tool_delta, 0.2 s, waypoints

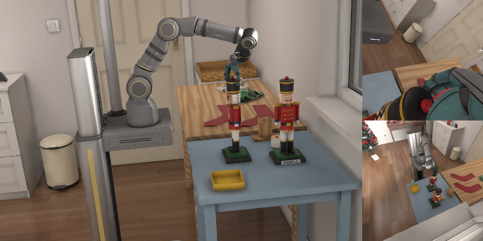R 179 479 1871, 0 100 0, -48 0 88, 54, tips 13 6 105, 19 73 105, 4 73 105. Base. Camera 822, -2 32 95, 100 8 0

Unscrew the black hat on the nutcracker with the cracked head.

R500500500500500560506t500496500i500504500m500503500 B500500500
